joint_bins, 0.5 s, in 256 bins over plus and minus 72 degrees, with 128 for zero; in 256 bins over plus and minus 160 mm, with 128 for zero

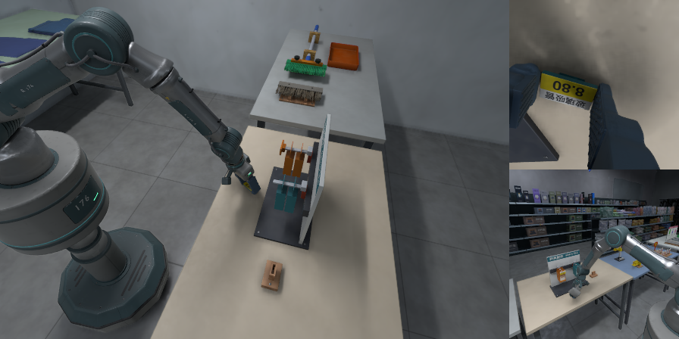R joints -14 56 89 30 24 -67, 668 208 18, 18 25 -95, -81 58 0, 49. Torso joints 219. Base. Camera 784 -407 761, -9 67 -73, 98 17 4

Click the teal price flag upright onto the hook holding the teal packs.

128 126 128 125 130 131 102 128 128 128 128
